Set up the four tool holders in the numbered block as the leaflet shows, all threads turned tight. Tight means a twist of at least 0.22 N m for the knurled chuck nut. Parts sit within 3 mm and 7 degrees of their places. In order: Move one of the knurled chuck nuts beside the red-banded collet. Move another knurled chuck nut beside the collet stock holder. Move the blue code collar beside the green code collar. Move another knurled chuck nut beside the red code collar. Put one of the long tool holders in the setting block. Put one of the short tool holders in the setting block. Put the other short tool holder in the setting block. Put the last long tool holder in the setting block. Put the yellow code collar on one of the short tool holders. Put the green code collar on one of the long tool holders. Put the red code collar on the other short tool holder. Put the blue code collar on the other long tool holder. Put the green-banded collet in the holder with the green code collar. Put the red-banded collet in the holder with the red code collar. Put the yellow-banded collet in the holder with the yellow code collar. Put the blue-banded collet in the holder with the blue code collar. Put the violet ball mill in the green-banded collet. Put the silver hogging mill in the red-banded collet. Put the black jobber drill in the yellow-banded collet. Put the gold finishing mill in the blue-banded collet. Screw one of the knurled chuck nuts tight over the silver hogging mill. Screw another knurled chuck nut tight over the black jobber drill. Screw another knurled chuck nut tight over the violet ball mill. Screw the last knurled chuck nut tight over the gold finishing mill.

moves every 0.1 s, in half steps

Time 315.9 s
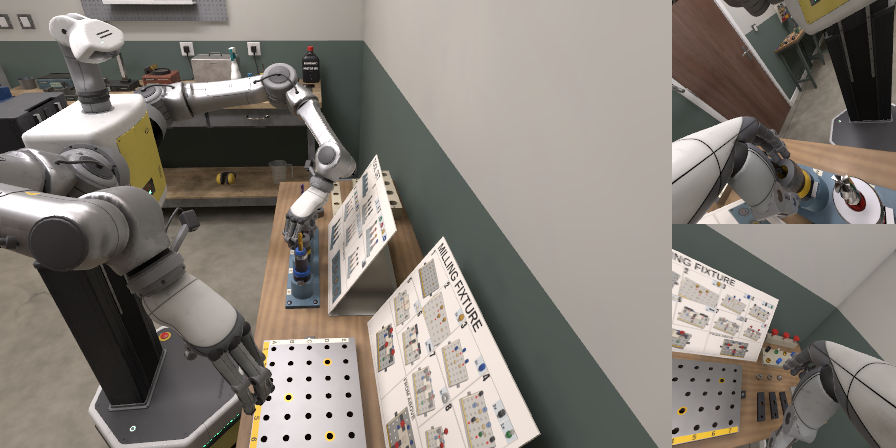C533 R461611329500600500587500450104t509490633i525612635m507613635r489613631e355536337 L473653463500600502557499582048t513481634i525417636m506417636r489417632e452571551

L498498502496384497500
L496496499496386497500
L496496499496388497500
L498494502496422497500
L499494504499466496500
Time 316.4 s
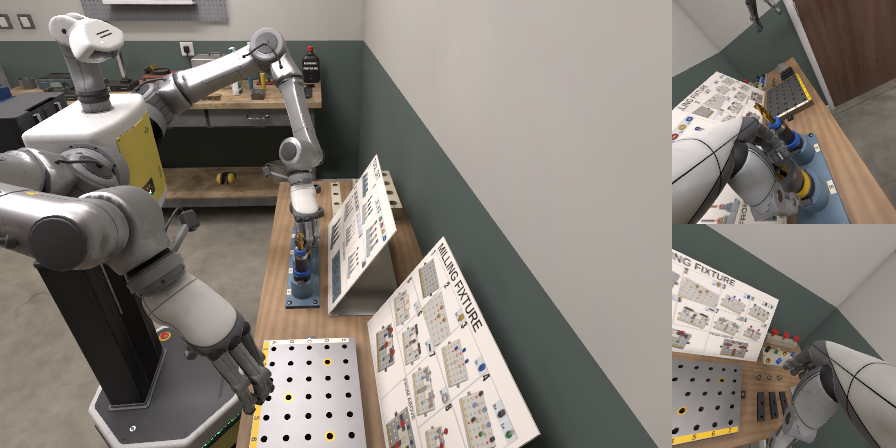C533 R461611330500600500587500450104t509490633i525612635m507613635r489613631e355536336 L473653463499600501471499596048t513481634i525417636m506417636r489417632e445547551

L499498504
hold
hold
hold
L494498499500500500500
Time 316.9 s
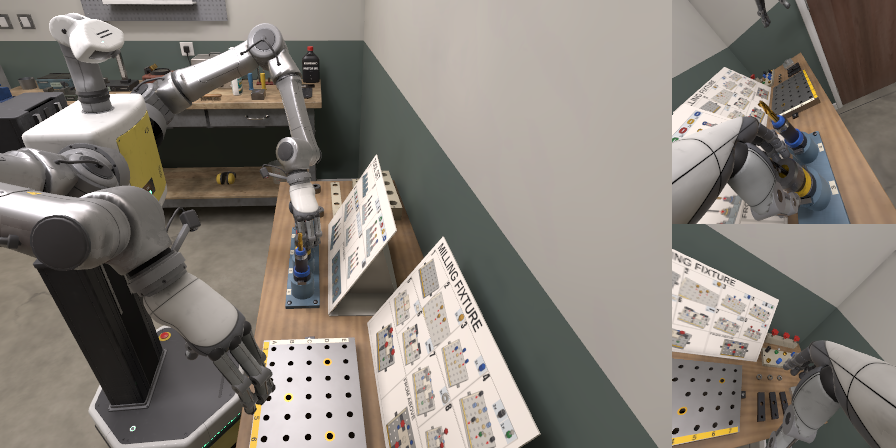C533 R461611330500600500587500450104t509490633i525612635m507613635r489613631e355536336 L473652463500600500464500593048t513481634i525417636m506417636r489417632e445546550

hold
L496498501
hold
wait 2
L498498502500502500500t500497500i500503500m500504499r500503500
Lt501494500i500506500m500507499r500507500
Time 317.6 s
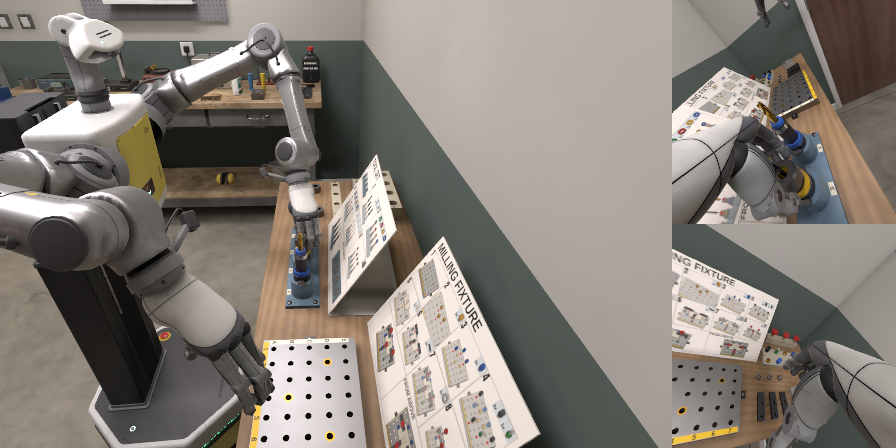C533 R461611329500600500587500450104t509490633i525612635m507613635r489613631e355536336 L472652463500600500464499593047t513481634i525418636m506418636r489417632e445546550

L498498502500504500500t501491501i500509500m500506500
L498498502500510500500t501495500i500505500m500505500r500506500
L496498501500546500500t500501500m500499500r500505500
L498500502500584500500t500493498i500504499m500503499r500505500
L501500504498604500500t502482496i499509498m500505499
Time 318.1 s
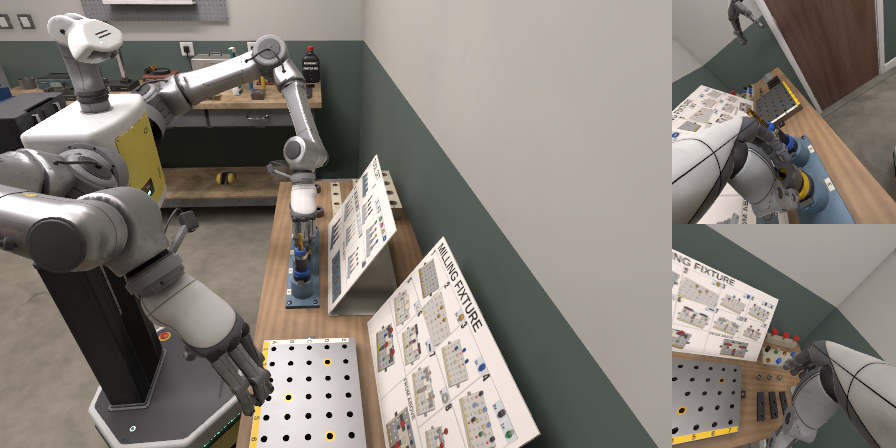C533 R461611329500600500587500450104t509490633i525612635m507613635r489613631e355536336 L472652463500600501486499599037t514477634i525425636m506422635r489426632e447557557

L503500505498610502500t502476494i499512497m500507498
L502498500500610502500t502478494
L500498498500610500500t502478494i499514496m500509497r500501500
L498498498500610500500t501479494
L498498498500610500500t501478495i498513497
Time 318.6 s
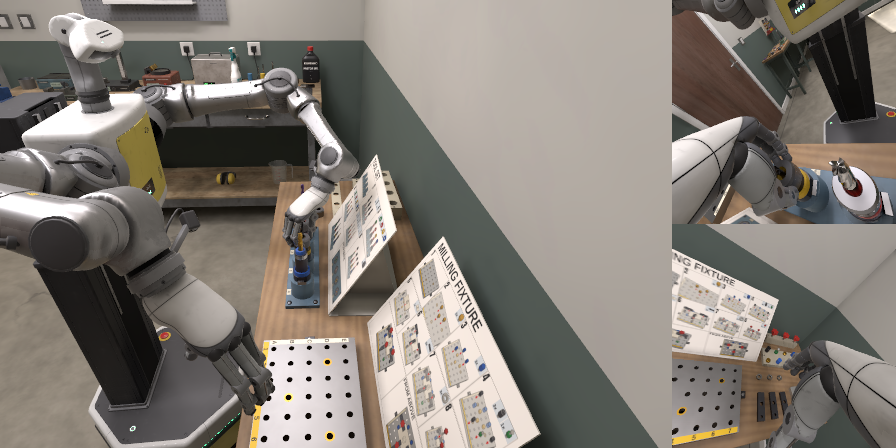C533 R461611329500600500587500450104t509490633i525612635m507613635r489613631e355536336 L473652464500600500575500566033t515474634i526426635m507423635r489429632e453576545

L496498497502610500500t502478494e510512378
L496498497502610500500t502478494
L496498497502610498500t502478494
L496498497502612498500t502478494
L494498497502612498500t502478494
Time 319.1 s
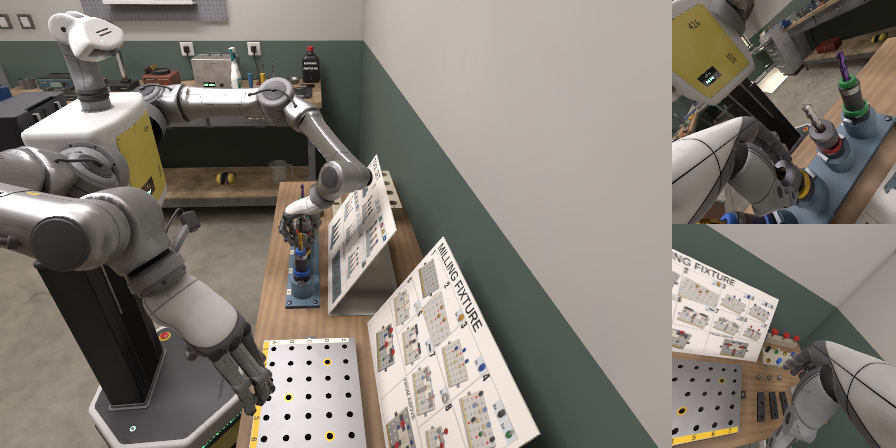C533 R461611329500600500587500450104t509490633i525612635m507613635r489613631e355535336 L473652463500600499597499474033t515474634i525426635m507423635r489430632e453576519

L494498497502610500500t502478494
L494498499502610500500t502478494e482458442
L494498499502610498500t502478494
L494498501502612498500t502478494
L494498501502612500500t502478494
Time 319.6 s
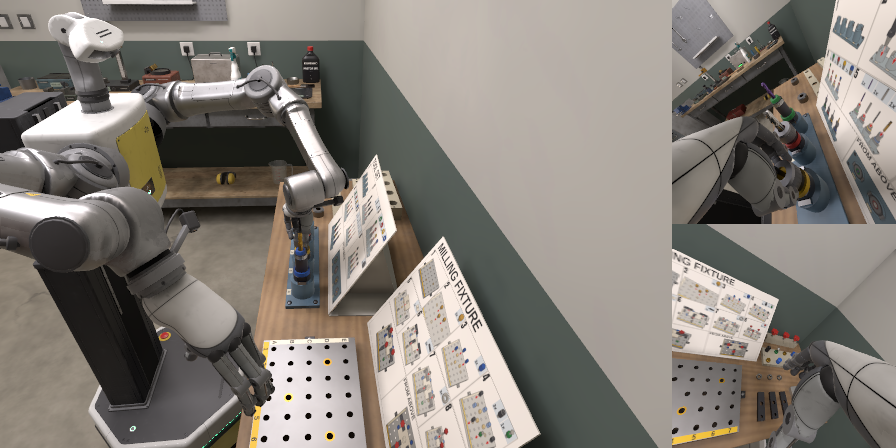C533 R461611329500600500587500450104t509490633i525612635m507613635r489613631e355536336 L473652463500600499522499403033t514474634i525426635m507423635r489430632e449564508

L494498501502612500500t502478494
L496498501500610500500t501478494
L495498503500610500500t501478494
L495498503500610500500t501478494e488448532
L495498503500612500500t501478494
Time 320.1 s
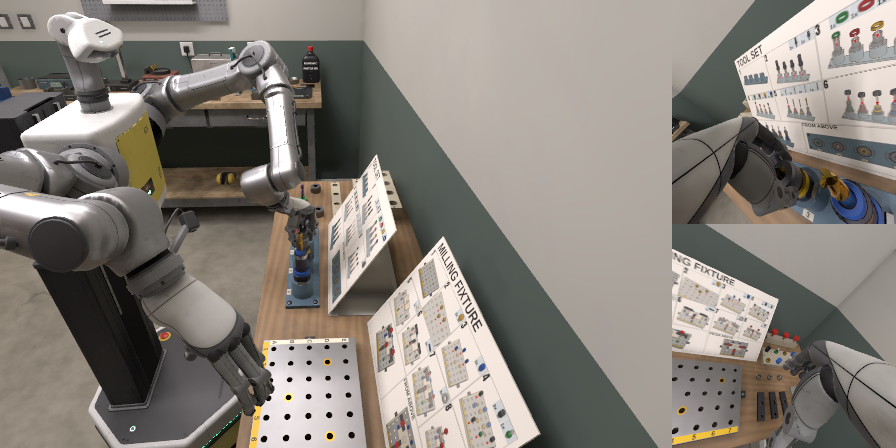C533 R461611329500600500587500450104t509490633i525612635m507613635r489613631e355536336 L473653463500600499431499428033t515474634i525426635m507423635r489430632e447550513

L495498503500612500500t501478494
L495498505500610500500t501478494
L495498505500610500500t501478494
L495498505500610500500t501478494e496482582
L497498506500610500500t501478494
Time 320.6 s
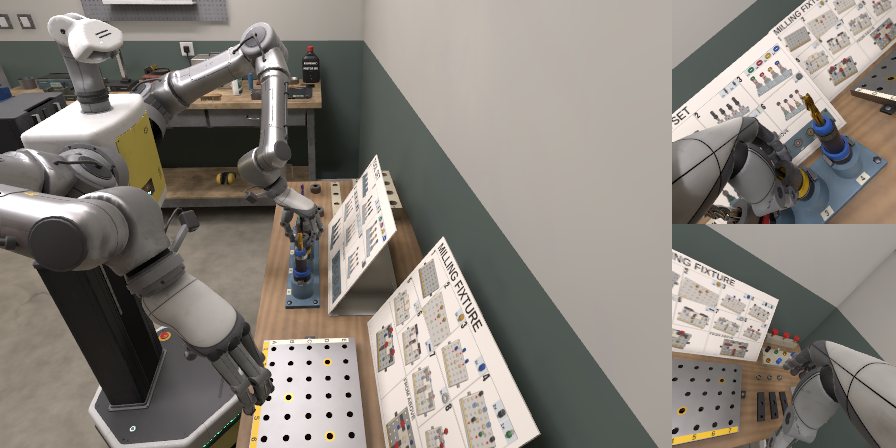C533 R461611329500600500587500450104t509490633i525612635m507613635r489613631e355536336 L472653463499600500402499519033t515474634i525426635m507423635r489430632e446543532

L497498506498604500500t501478494e489484561
L495500505498598502500t501478494
L499498504498570500500t501478494
L501496504498532498500t501479494
Lt501478494
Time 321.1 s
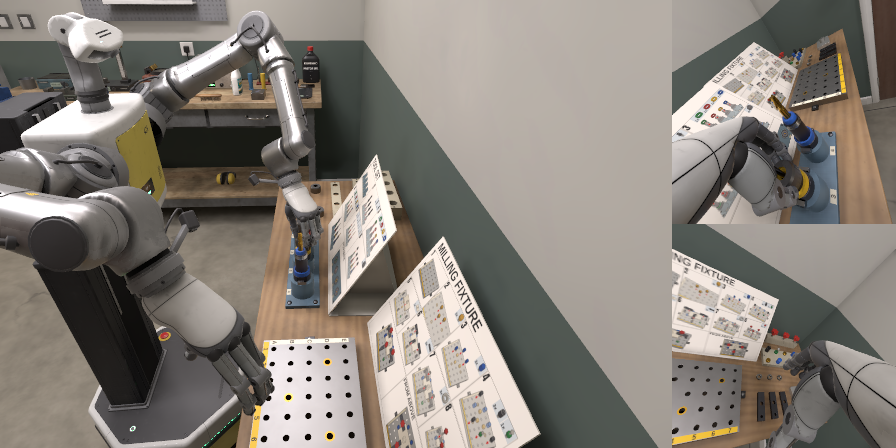C533 R461611329500600500587500450104t509490633i525612635m507613635r489613631e355536336 L472653463500600501436500577033t515474634i525426635m507423635r489430632e442537538

L499498504t501479494
Lt501479494
L498498502t501479494
Lt501479494
Lt501479494
Lt501479494
Lt501479494
L498498502t501479494
Lt501479494
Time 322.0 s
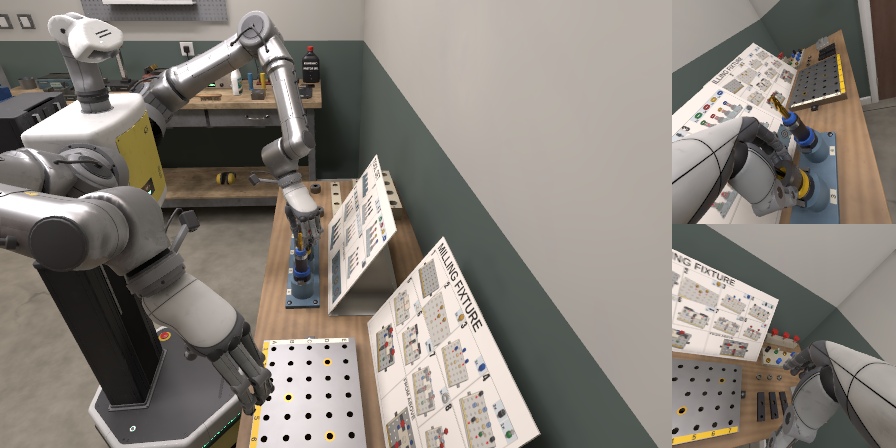C533 R461611329500600500587500450104t509490633i525612635m507613635r489613631e355536336 L472653463500600501436500577033t515474634i525426635m507423635r489430632e443537538

Lt501479494
Lt501479494
Lt500487497i499508498m500505499
L499498504500498500500t500498500i500501500m500501500
Lt500501500i500499500m500499500r500499500
L499498504
L499498504500494500500i500499500m500499500r500498500
L497498504498486500500t500500499i500499500m500499500r500498500
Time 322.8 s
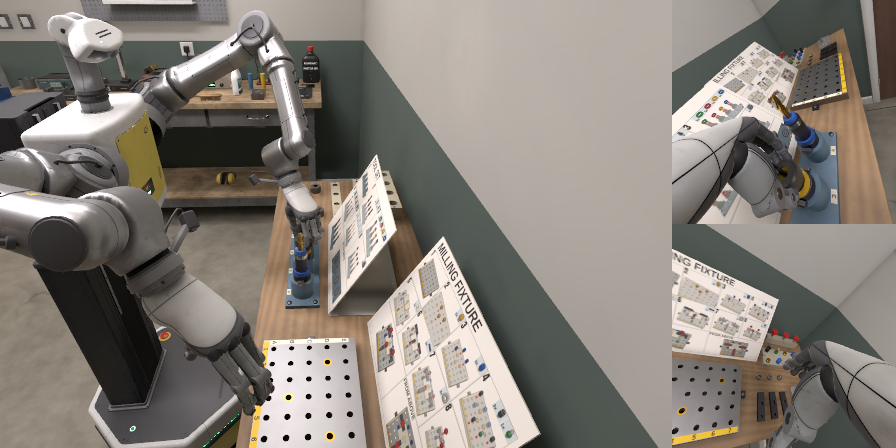C533 R461611329500600500587500450104t509490633i525612635m507613635r489613631e355536336 L473653463500600501434499575038t514477634i525424636m507422635r489428632e443538538

L496500501500466500500t500503500i500496500m500496500r500496500
L498500502500430500500t499506500i499492500m500494500r500491500e517532495
L498498500500400500500t499505501m500496500r500490500
L498496498500386498500t500502500i500497500m500499500e513518427
L496498499500384498500
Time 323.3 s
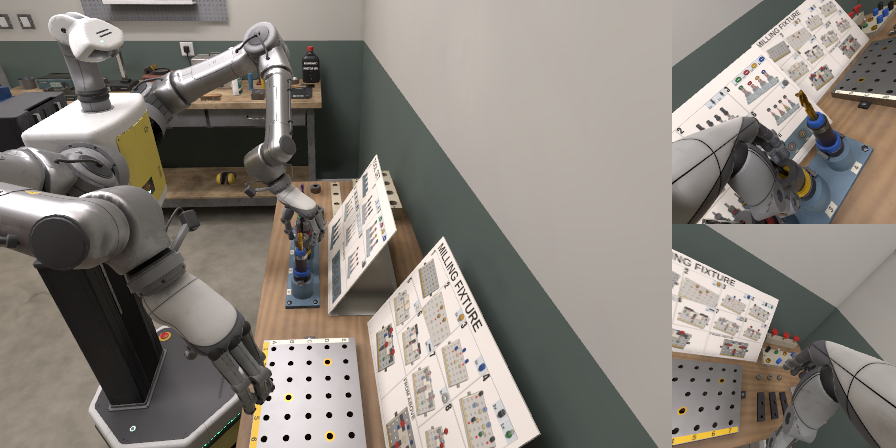C533 R461611330500600500587500450104t509490633i525612635m507613635r489613631e355536336 L473653463499600499402499519050t513482634i525416636m507416636r489417632e446544534

L496498499502384498500i500501500e505520401
L496500501502384498500
L496500501502384500500
L496500501500384500500
L496500501500384500500
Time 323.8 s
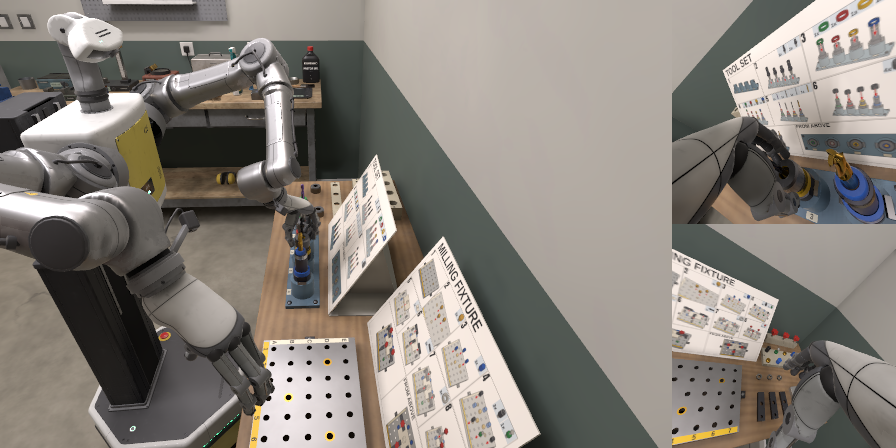C533 R461611329500600500587500450104t509490633i525612635m507613635r489613631e355536336 L473653463500600499435499424048t513481634i525417636m507417636r489417632e448552514

L496500501502386500500
L498500502502386500500
L498500502500386500500
L498500502498386500500e511560494
L498500502498384500500
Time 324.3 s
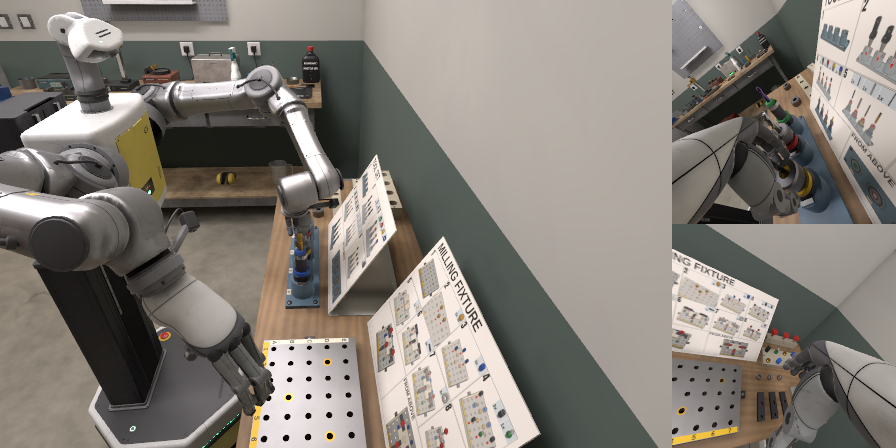C533 R461611329500600500587500450104t509490633i525612635m507613635r489613631e355536336 L473653463500600500532500405048t513481634i525417636m507417636r489417632e450567509

L498498502500386500500
L498500502500386500500
L497500504498386500500
L497500504498384500500
L497498504498384500500e508514591
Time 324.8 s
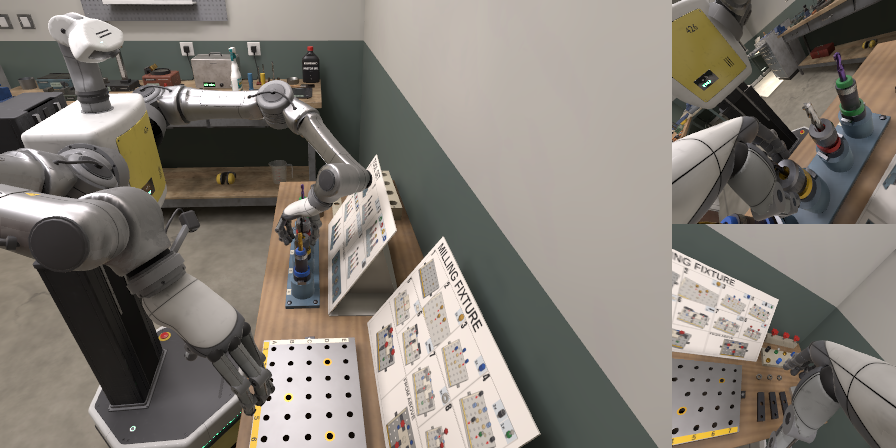C533 R461611329500600500587500450104t509490633i525612635m507613635r489613631e355536336 L472653463501600501595500469048t513481634i525417636m507417636r489417632e454578522

L498500502498384500500
L498498502496386499500
L498498502496386499500
L498498502496384497500
L498498502496384497500
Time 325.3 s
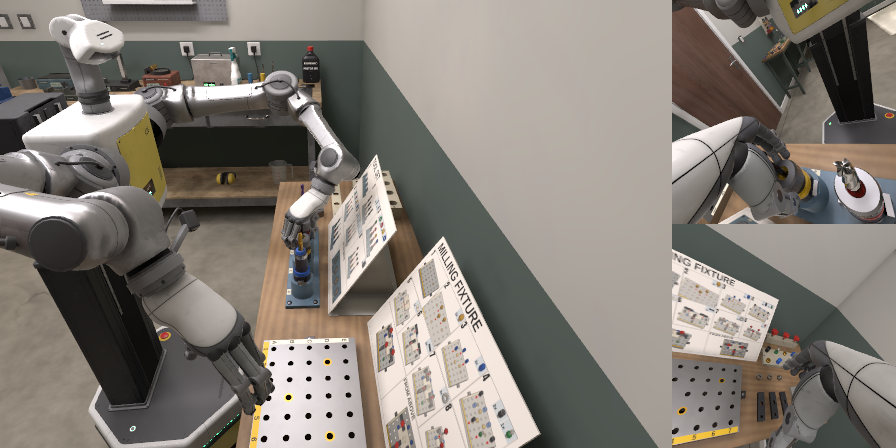C533 R461611329500600500587500450104t509490633i525612635m507613635r489613631e355537337 L473653463500600502567499574048t513481634i525417636m507417636r489417632e453576549

L498496502496384497500
L496496501496386499500
L496496499496386497500
L496496499496404497500
L498494502498444498500
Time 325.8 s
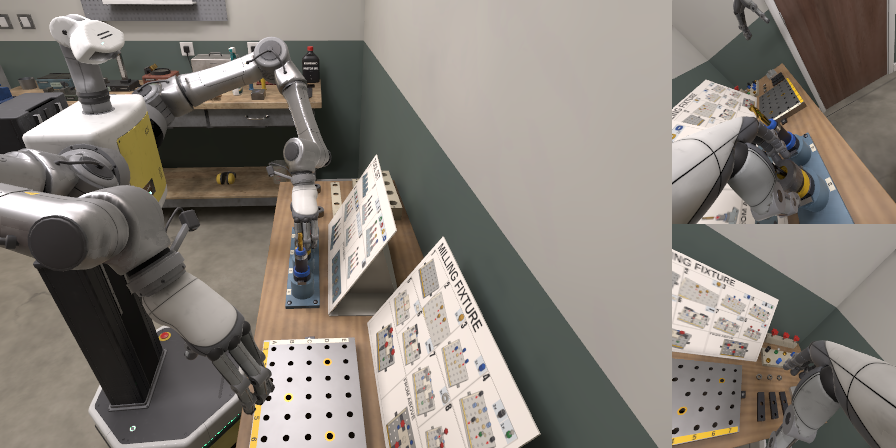C533 R461611329500600500587500450104t509490633i525612635m507613635r489613631e355537336 L472653463499600501474499597048t513481634i525417636m507417636r489417632e446552554

hold
hold
hold
hold
L496496499498502498500i500502500m500501500r500502500
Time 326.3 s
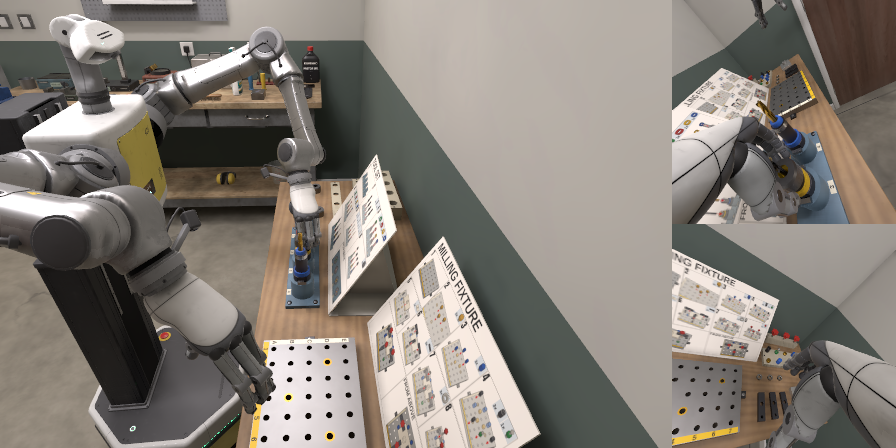C533 R462611330500600500587500450104t509490633i525612635m507613635r489613631e355537337 L473653463499600500466499594048t513481634i525417636m507417636r489417632e445548551

Lt501496501i500506500m500505500r500505500
L498498502500504500500t501493501i500509500m500508500r500508500
L497500504500512500500t502490501i500506500m500505500
L498500502500546500500t501495500i500506500m500506500r500506500
L498500502500584500500t500495498i500504499m500502499r500506500e523618551
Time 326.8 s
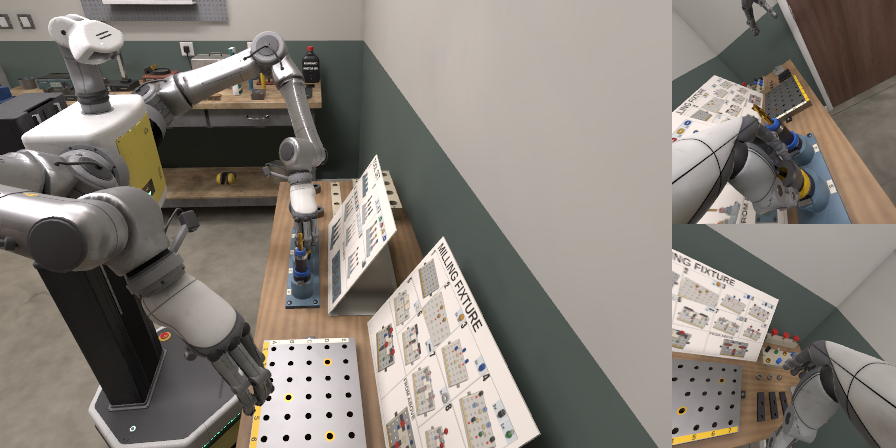C533 R461611329500600500587500450104t509490633i525612635m507613635r489613631e355537336 L472653463500600501481499598036t514476635i525425636m507423636r489425632e447555556

L501500504500604500500t501486496i499507498m500504498
L502500502500610502500t502478494i499511497m499506498
L500500500500610502500t502477494i499512497m499508498
L498498498500610500500t502477494i499514496
L498498498500610500500t502478494m500509497
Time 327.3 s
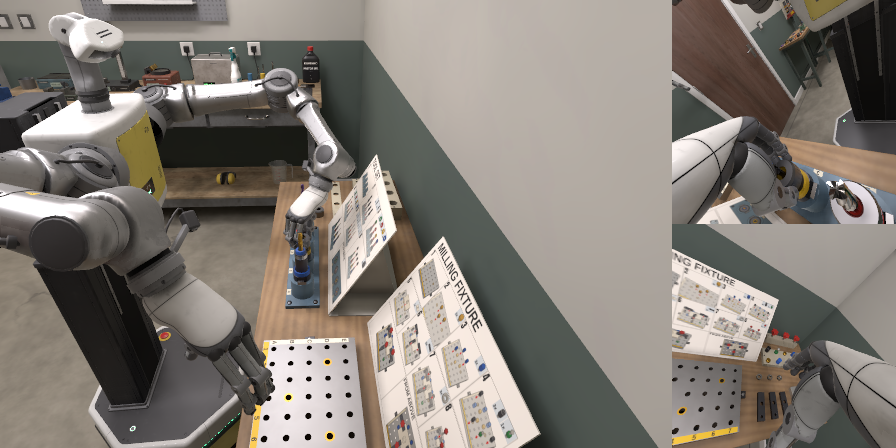C533 R461611329500600500587500450104t509490633i525612635m507613635r489613631e355536336 L472653463500600500562500578033t515474634i525426635m506423635r489430632e453577550

L498498498500610500500t502478494
L498498498502610500500t501477494i498513497
L496498497502610500500t501477494m500508498
L496498497502610498500t501477494
L494498499502612498500t501477494
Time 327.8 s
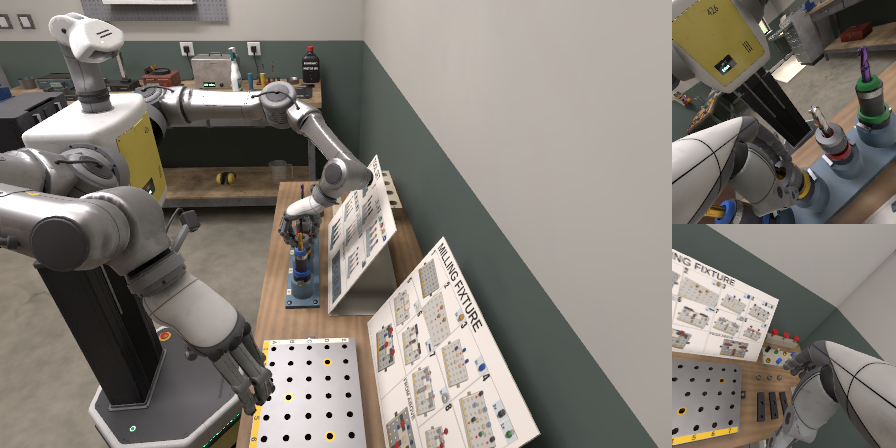C533 R461611329500600500587500450104t509490633i525612635m507613635r489613631e355536336 L473653463500600499600500492033t514475634i525426636m507423635r489430632e454579523

L494498499502612498500t501477494
L494498497502612500500t501477494
L496498499502610500500t501477494e483456444
L494498499502612498500t501477494
L494498501502612498500t501477494
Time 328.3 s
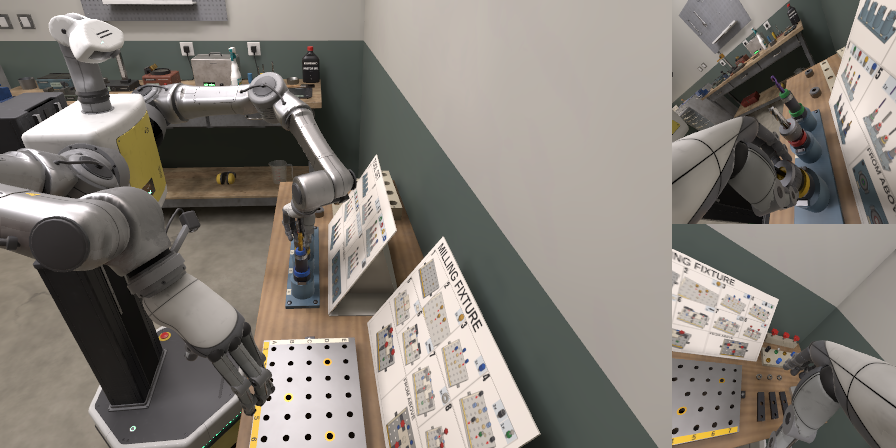C533 R461611329500600500587500450104t509490633i525612635m507613635r489613631e355536337 L473653463500600499538499408033t514475634i525426636m507423635r489430632e451569509

L494498501502610500500t501477494
L496498501500610500500t501477494
L496498501500610500500t501477494
L496498501500610500500t501477494
L495498503500610500500t501477494
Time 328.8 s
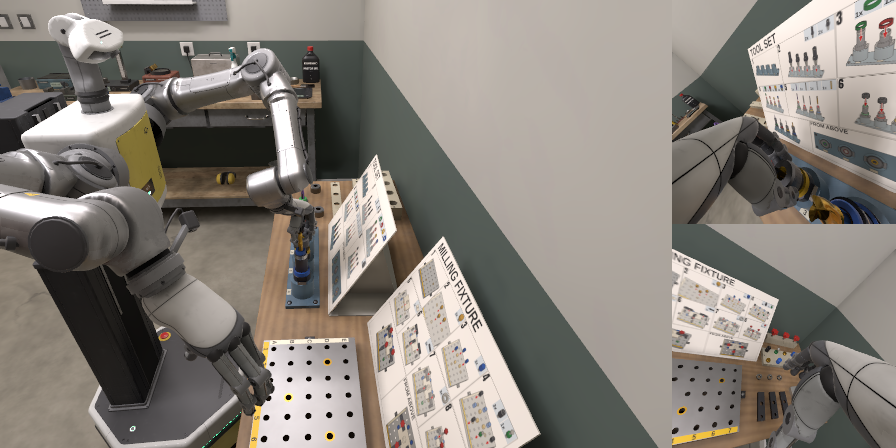C533 R461611329500600500587500450104t509490633i525612635m507613635r489613631e355536336 L473653463499600499444499417033t514475634i525426636m507423635r489430632e448555513

L495498503500612500500t501477494e492452547
L495498503500610498500t501477494
L495498503500610500500t501477494
L495498505500610500500t501477494
L495498505500610500500t501477494
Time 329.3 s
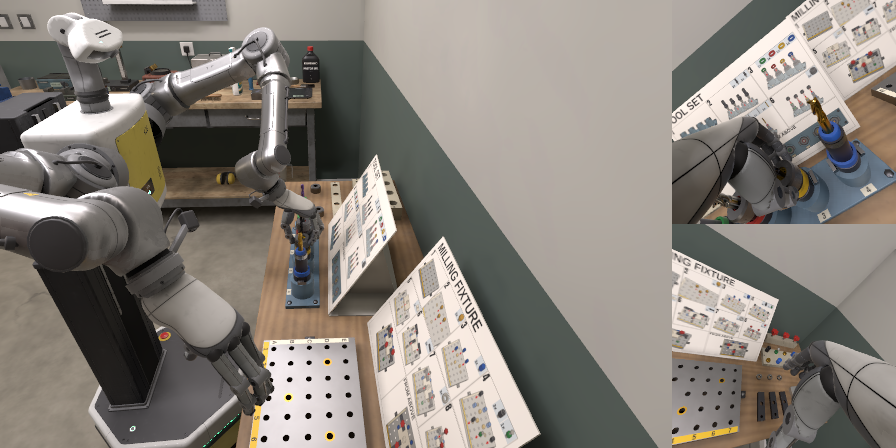C533 R461611329500600500587500450104t509490633i525612635m507613635r489613631e355536336 L473653463499600500400499501033t514474634i525426636m507423636r489430632e447546529

L497498506500610500500t501477494e492488582
L497498506500602500500t501478494
L495500505500594502500t501478494e484470522
L497498504498570502500t501478494
L502498502496536499500t500478494m500509497
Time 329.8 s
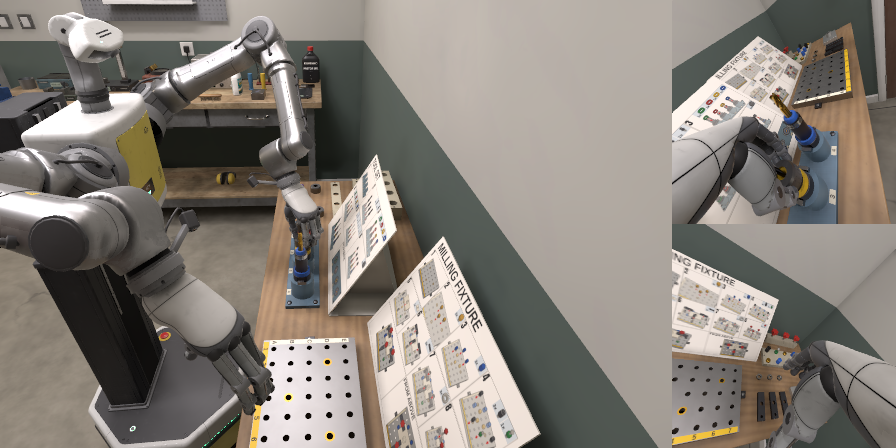C533 R461611329500600500587500450104t509490633i525612635m507613635r489613631e355536336 L472653463499600501435499576033t514474634i525426636m507423636r489430632e444540540

L501498504t500478494
Lt500478494
Lt500478494
Lt500478494
Lt500478494
Lt500489498i499507499m500504499
L498498502500498500500t500499500i500501500m500501500
